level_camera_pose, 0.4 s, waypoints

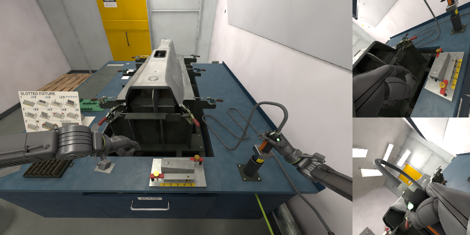R 368 424 378, -97 -20 14, 17 -14 98, 0, tips 12 39 100, 16 45 102, 4 30 98, -9 41 100, -23 70 92. L -184 429 283, 0 100 0, -51 0 -86, 0, tips 28 -66 79, 24 -92 102, 5 -34 54, -8 -32 50, -19 -31 46. Base. Head 0 40. Camera 1475, 0 65 76, 100 0 0
R592606344403480514517486598000t500500500i500500500m500500500r500500500l500500500 L454607321500600500449500414000t500500500i500500500m500500500r500500500l500500500 B500500500 E500500

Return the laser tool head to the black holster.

R592609344403480513516486598000t502523487i501485492m500497499 Lm500499500l500499500 E501500
